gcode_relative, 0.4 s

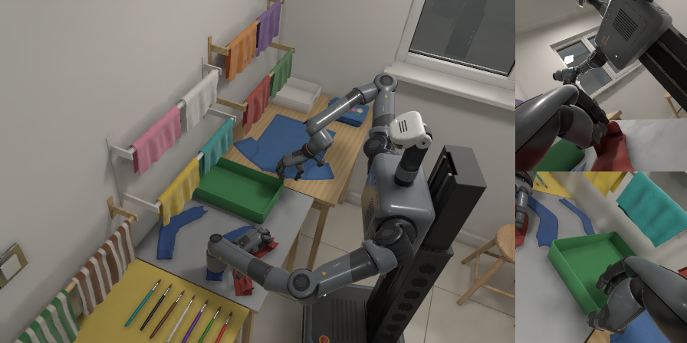R 401 -241 132, 0 0 -100, 100 5 0, 40, tips 17 19 123, 26 75 124, 6 75 124, -15 75 121. L 462 40 44, -52 -53 -67, 48 47 -74, 0, tips 16 -47 120, 24 -57 125, 6 -59 125, -13 -51 121. Base. Camera 465 1039 1346, 4 -73 -68, -99 -12 7

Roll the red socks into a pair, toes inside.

T1 G91 G1 X0.0 Y0.0 Z0.0 A0.0 B0.0 C0.0 S39.9
T2 G91 G1 X11.3 Y9.0 Z-6.6 A2.9 B-2.9 C-0.1 S0.0
